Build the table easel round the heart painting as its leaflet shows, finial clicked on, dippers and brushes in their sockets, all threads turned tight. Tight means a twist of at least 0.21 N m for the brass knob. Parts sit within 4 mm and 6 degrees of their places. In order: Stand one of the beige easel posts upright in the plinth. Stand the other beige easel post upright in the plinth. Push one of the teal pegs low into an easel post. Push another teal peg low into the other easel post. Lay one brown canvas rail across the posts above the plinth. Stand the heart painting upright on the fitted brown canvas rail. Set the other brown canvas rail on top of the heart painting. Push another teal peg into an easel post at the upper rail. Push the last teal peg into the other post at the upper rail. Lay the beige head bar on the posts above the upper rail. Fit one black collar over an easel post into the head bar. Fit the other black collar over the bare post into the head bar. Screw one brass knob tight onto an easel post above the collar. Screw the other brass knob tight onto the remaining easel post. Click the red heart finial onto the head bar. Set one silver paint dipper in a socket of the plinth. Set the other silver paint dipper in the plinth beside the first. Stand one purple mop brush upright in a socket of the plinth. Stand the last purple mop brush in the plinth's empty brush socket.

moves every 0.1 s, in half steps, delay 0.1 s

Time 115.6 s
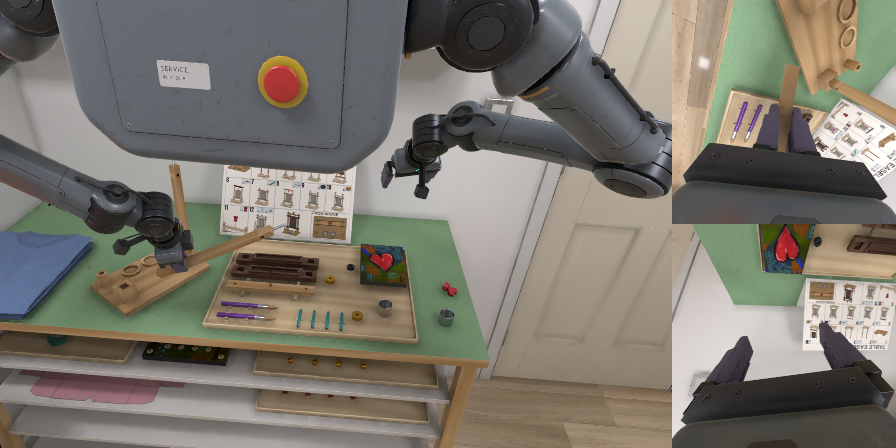C532 R549620494496576565402509483094e611560396 L418662458501589546476455586018e349562410

L450494510514486470500
L447492511513486469500
L447494511513488469500
L449494512511488468500
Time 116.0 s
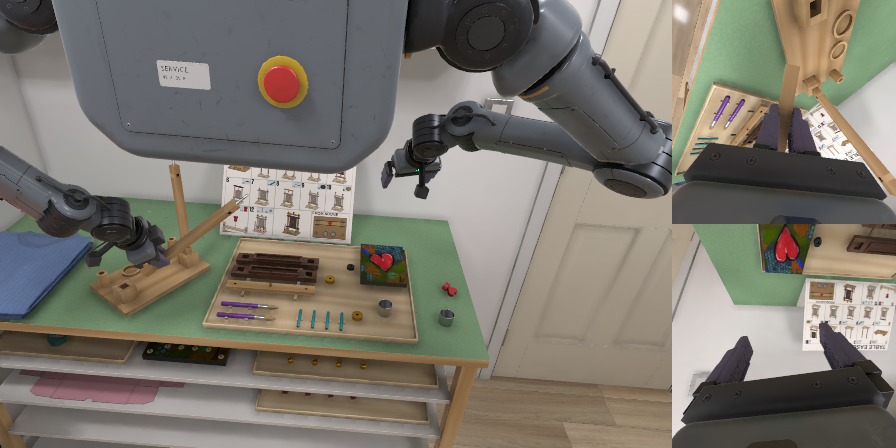C532 R549620494496576565402509483094e611560396 L406660460515581556456455578018e343551406

L451496512510488466500
L450496510508490468500
L450498510508490468500
L451498512508490465500
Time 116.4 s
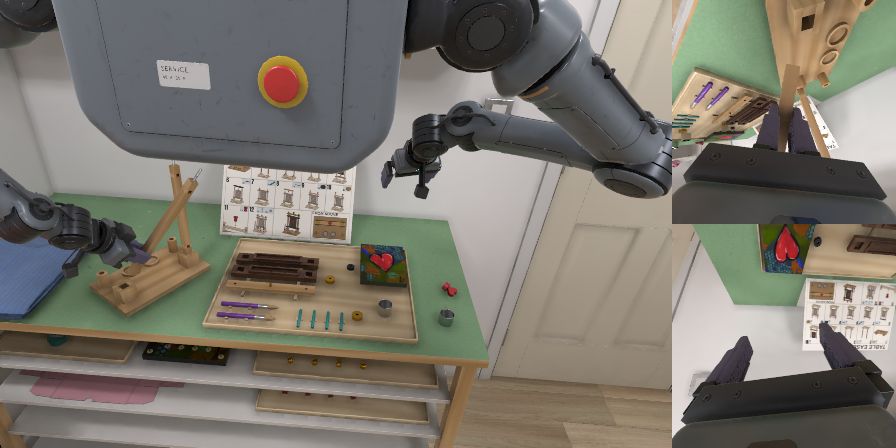C532 R549620494496576565402509483094e611560396 L395660463529571564439463570018e340545405

L455500510505492465500
L457502508505492465500
L457506511505492465500
L461510509505494465500
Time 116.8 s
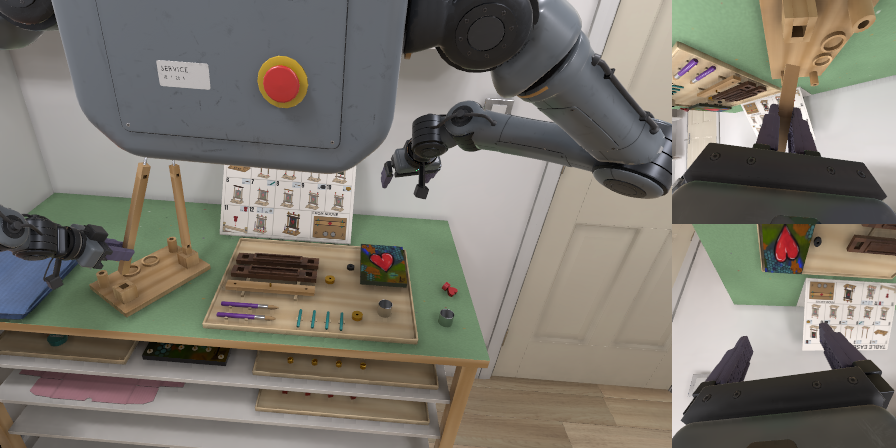C532 R549620495496576565402509483094e611560396 L385660465543558569426478564018e340546403

L467512509504496467500
L478520505502496470500e526552493
L486526504500496474500
L495530503500498484500
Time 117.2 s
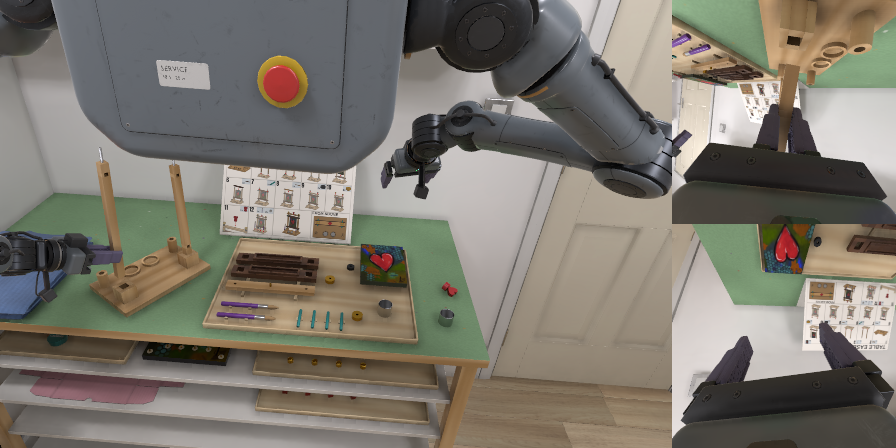C532 R549620494496576565402509483094e611560396 L378664467553545572421496561018e344555401

L497530500
L499518502501498498500
L500506500
hold
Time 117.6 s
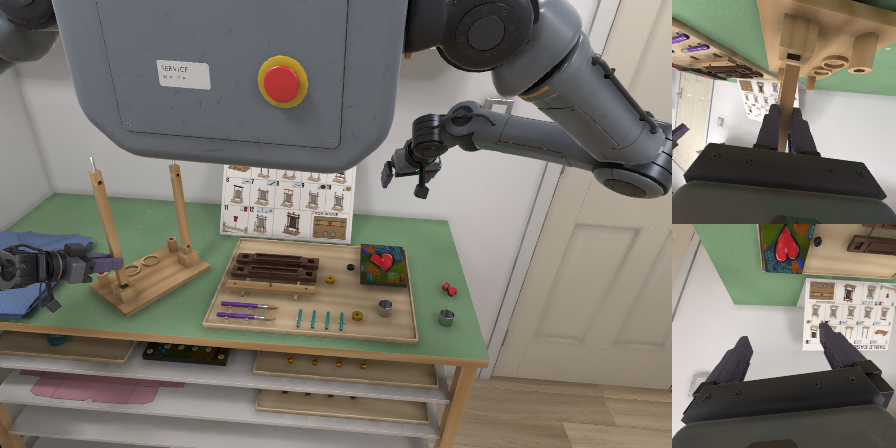C532 R549620495496576565402509483094e611560396 L378669467555542573420500560018e350564399

hold
hold
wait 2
L499510502500502500500
L499518502
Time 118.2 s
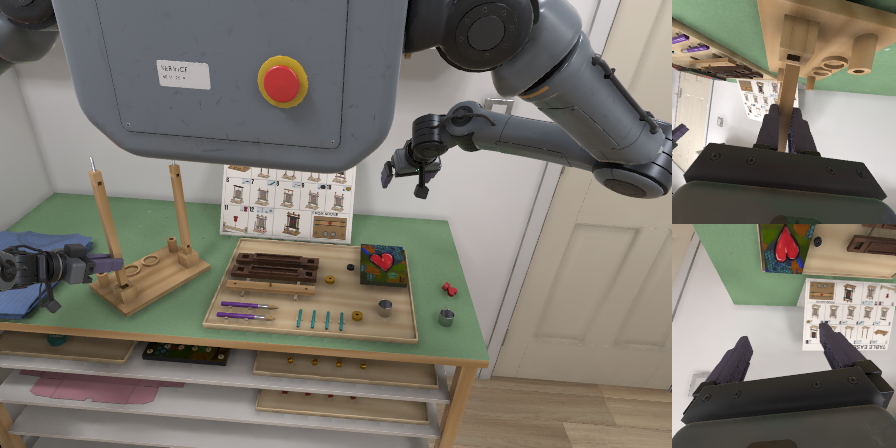C532 R549620494496576565402509483094e611560396 L378669467555542572420500560018e350564399

L502518501
L500514500
L500508500
hold
